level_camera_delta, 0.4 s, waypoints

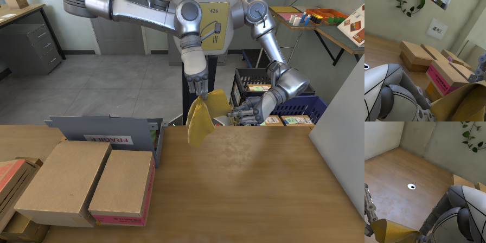R 67 357 497, 19 98 -1, -2 0 -100, 0, tips 17 43 133, 18 58 134, 7 49 68, -11 47 60. L 168 435 489, -85 48 20, 23 0 97, 0, tips 18 -45 135, 22 -55 136, 7 -48 69, -11 -46 61. Base. Camera 682, -1 69 72, 100 1 0

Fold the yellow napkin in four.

R508512500500501478500t501513495i502488495m500500501r500500500 L525470495491497473501t502482493i499515494m500500499r500500500 B500500500
